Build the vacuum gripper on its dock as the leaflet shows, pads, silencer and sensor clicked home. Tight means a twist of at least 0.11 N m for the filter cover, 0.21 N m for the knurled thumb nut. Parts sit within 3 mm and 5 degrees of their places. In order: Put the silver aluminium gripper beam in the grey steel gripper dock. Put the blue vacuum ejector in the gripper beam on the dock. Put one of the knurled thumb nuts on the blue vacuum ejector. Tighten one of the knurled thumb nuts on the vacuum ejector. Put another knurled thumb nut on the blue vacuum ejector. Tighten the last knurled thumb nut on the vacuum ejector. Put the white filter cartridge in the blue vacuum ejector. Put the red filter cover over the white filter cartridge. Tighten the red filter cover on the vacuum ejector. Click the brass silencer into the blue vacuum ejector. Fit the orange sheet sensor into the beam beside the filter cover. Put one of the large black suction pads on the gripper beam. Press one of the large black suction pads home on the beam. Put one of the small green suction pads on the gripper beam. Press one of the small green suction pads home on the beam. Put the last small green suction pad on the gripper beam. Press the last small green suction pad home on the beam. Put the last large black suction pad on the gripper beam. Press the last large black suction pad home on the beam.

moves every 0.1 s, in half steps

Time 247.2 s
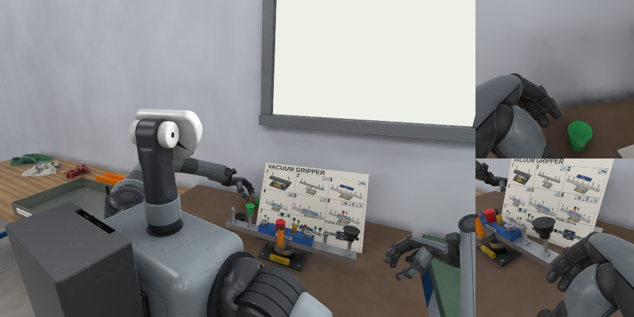C518 R602622388439579507511499599032t516522623i526571625m506571624r487540566e573616300 L512649546558579478464501407050t517486623i527420625m506420624r487460566e422576471

hold
L513506502498500501500
L528512504
L537518504
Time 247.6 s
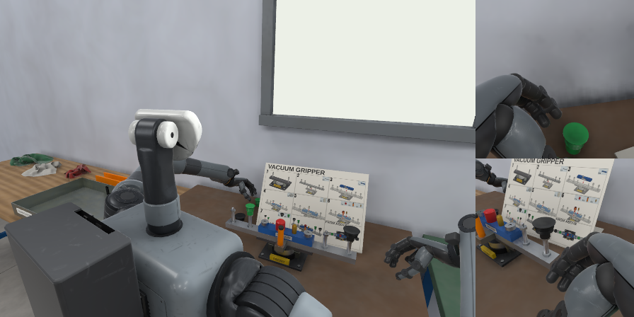C518 R602622389439579507511499599032t516522623i526571625m506571624r487540566e573616300 L516650546557579477463500407050t517486623i527420625m506420624r487460566e425578471

L537520504500498500500
L532522501
L522524497
L515522495
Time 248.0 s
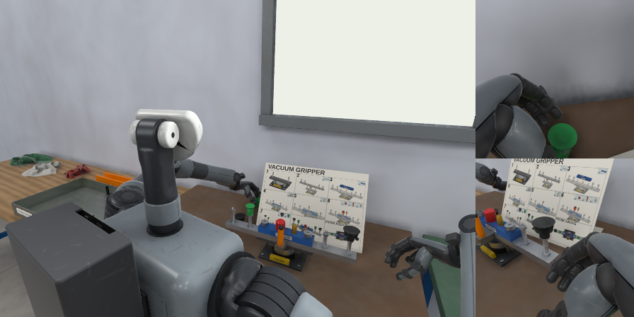C518 R602622388439579507511499599032t516522623i526571625m506571624r487540566e573616300 L522656546557579477464499407050t517486623i527420625m506420624r487460566e432582471

L511516497
L504508499
hold
L500500500
Lt500497500i500503499m500502500
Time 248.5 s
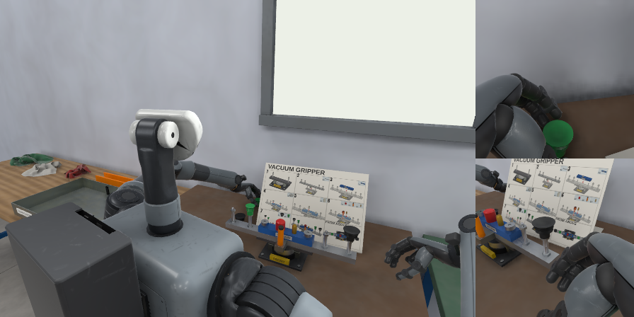C518 R602622388439579507511499599032t516522623i526571625m506571624r487540566e573616300 L523657546558579478464500407050t517486623i527420625m506420624r487460566e433584471

Lt500491500i499509499m500508500
Lt500488500i499512500m500512500
Lt500489500i499511500m500512500
Lt500491500i499511500m500512500
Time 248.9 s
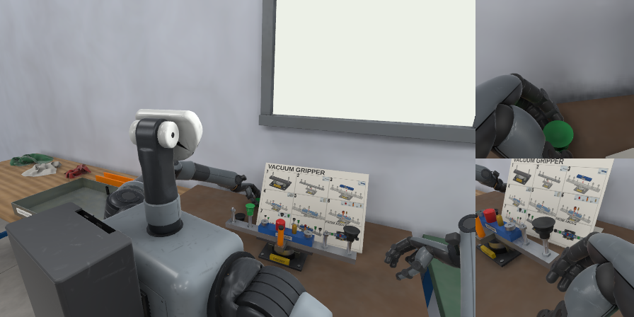C518 R602622389439579507511499599032t516522623i526571625m506571624r487540566e573616300 L523657546558579478464500407029t517476623i526431625m506431624r487460566e434584471

Lt500503500i500501500m500511500
Lt501491498i500505499m500503499r500500499
Lt502476493i499510497m500506496r500500497
Lt503472492i499511497
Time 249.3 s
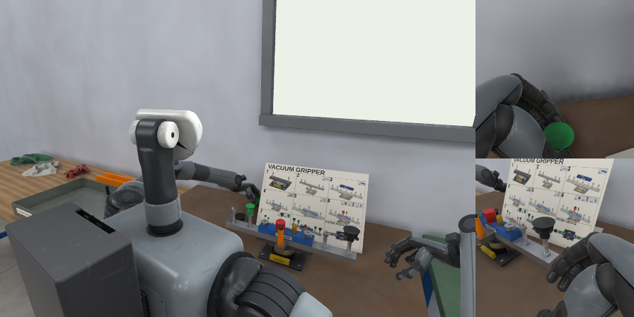C518 R602622389439579507511499599032t516522623i526571625m506571624r487540566e573616300 L523657546558579478464500407025t517476623i525433625m506435625r487460565e434584471

Lt502478493i499510497m500507496r500500497
Lt503477493i499514496m500511496r500500497
hold
Lr500500497
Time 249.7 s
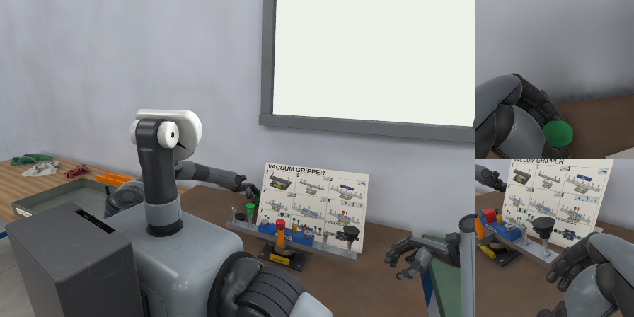C518 R602622389439579507511499599032t516522623i526571625m506571624r487540566e573616300 L523657546558579478464500407024t516473623i525432625m506434624r487460562e434584471

L500496500
L499484498500502500500r500499497
L497466497500504500500
L496442493500508500500
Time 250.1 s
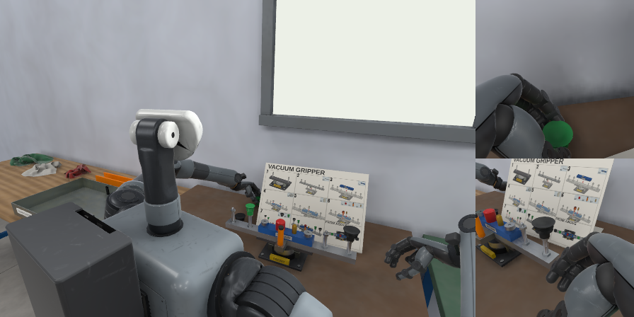C518 R602622389439579507511499599032t516522623i526571625m506571624r487540566e573616300 L523654545557579477463500407024t516474623i525432625m506434624r487459558e432582471

L493424485500512500500r500499498
L488414468500516500500t504476493i499515496e459448496
L484410453500518500500t504474492i499516496m500512495r500499499
L479414439498520501500t505471490i499517495m500514494
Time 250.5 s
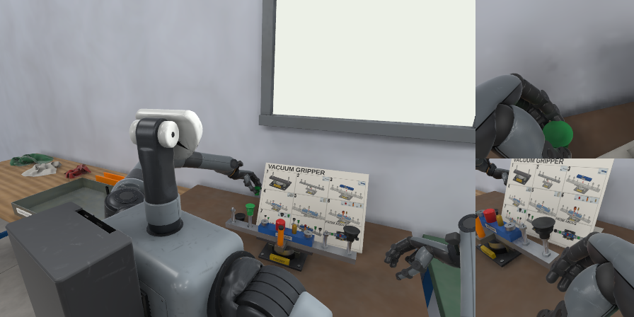C518 R602622389439579507511499599032t516522623i526571625m506571624r487540566e573616300 L521636539555579471453500412024t516474623i525433625m506435624r487458556e423571470

L478424429498520501500t505468488i498519494m500515494r500499500
L480432420500520500500
L483440415500520500500e442458476
L485444410498520501500
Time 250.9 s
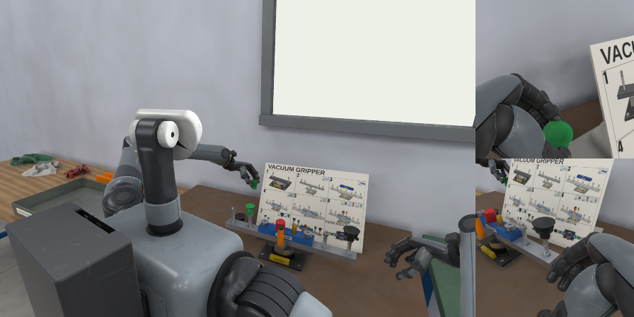C518 R602622389439579507511499599032t516522623i526571625m506571624r487540566e573616300 L516621522550579464441501419023t516474623i525433625m506435624r486457556e410562465

L487450408498520501500
L490456405498520501500
L496458403498520501500
L503462401498520501500
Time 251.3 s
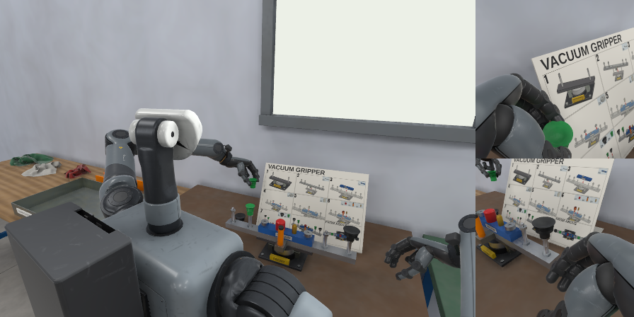C518 R602622388439579507511499599032t516522623i526571625m506571624r487540566e573616300 L514611504545579458432500427023t516473623i525433625m506435624r486457556e399557460

L508466397498520501500e478484482
L515472397498520501500e485484486
L521474397498520501500e495486491
L529478401500520500500e507486496
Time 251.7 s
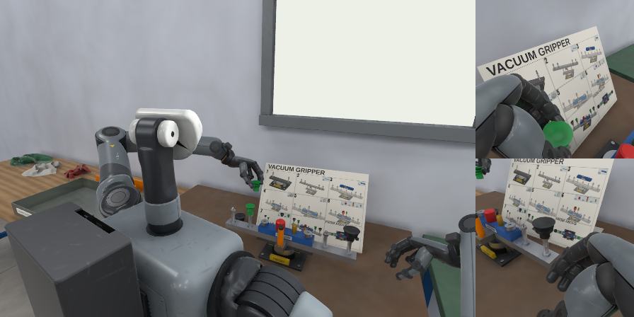C518 R602622388439579507511499599032t516522623i526571625m506571624r487540566e573616300 L517603479537579451421500439023t516473623i525433625m506435624r486457556e395554457

L537484403500520500500e517486501
L549488406498520501500e534484508
L558490409498520501500e550480512
L567494417499520498500e563482514
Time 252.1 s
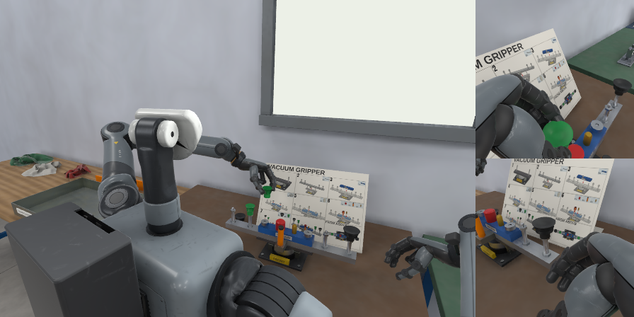C518 R602622388439579507511499599032t516522623i526571625m506571624r487540566e573616300 L524601461530579446413499450023t516473623i525433625m506435624r486457556e402550458

L575502425499518498500e576484515
L584506433500518500500e591490516
L588510440500520500500e599500516
L594518451500518500500e603514515
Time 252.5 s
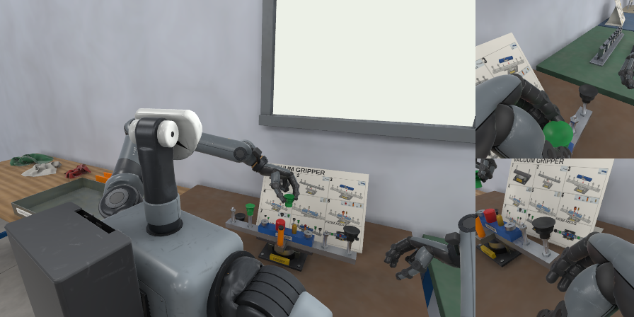C518 R602622388439579507511499599032t516522623i526571625m506571624r487540566e573616300 L543602443521579442406499465023t516473623i525433625m506435624r486457556e421548461

L597522462499518498500e608528511
L598530472499518498500
L596536479500516500500
L578544489500514500500
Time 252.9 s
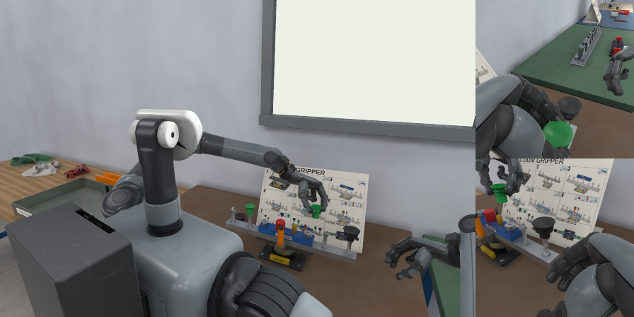C518 R602622388439579507511499599032t516522623i526571625m506571624r487540566e573616300 L564608436512578439402499479023t516473623i525433625m506435624r486457556e445557463

L553544496501512498500
L528536502501506498500
L507526504
L499512502
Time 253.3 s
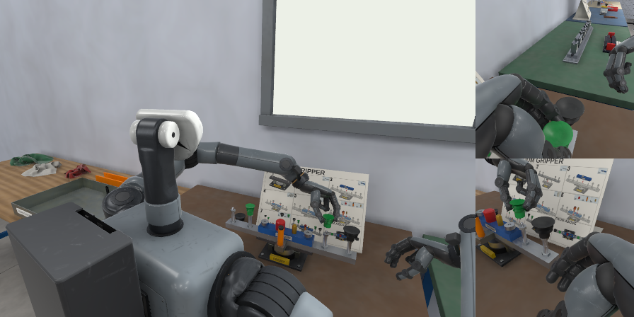C518 R602622389439579507511499599032t516522623i526571625m506571624r487540566e573616300 L572615435509578439401500485023t516473623i525433625m506435624r486457556e454565463

L498506501
L500500500500500500500
L500500500
hold
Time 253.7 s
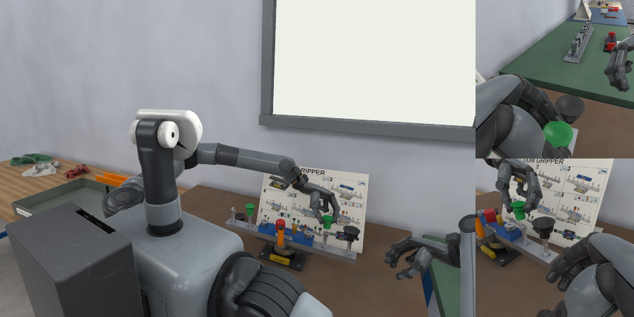C518 R602622388439579507511499599032t516522623i526571625m506571624r487540566e573616300 L572616435509578439401500484023t516473623i525433625m506435624r486457556e454565463

hold
hold
L499504502
L499508502
L499510502e500500500
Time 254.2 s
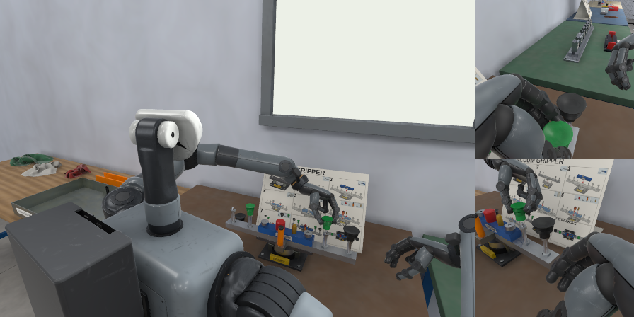C518 R602622389439579507511499599032t516522623i526571625m506571624r487540566e573616300 L571617436510578439401500484023t516474623i525433625m506435624r486457556e454566463

L500508500e499496498
L500508500501500498500
L500510500
L498510501500500500500
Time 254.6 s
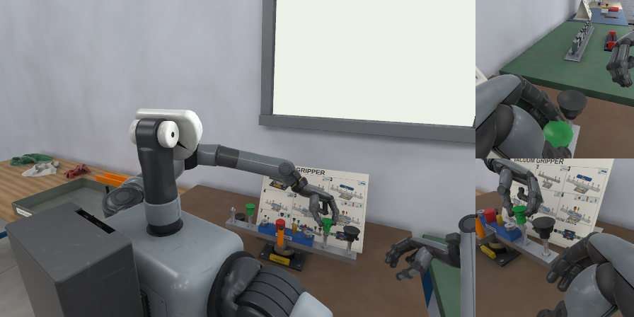C518 R602622388439579507511499599032t516522623i526571625m506571624r487540566e573616300 L571619436510579439401501484023t516474623i525433625m506435624r486457556e454566463

L499510498
L499510498
L500510500
hold
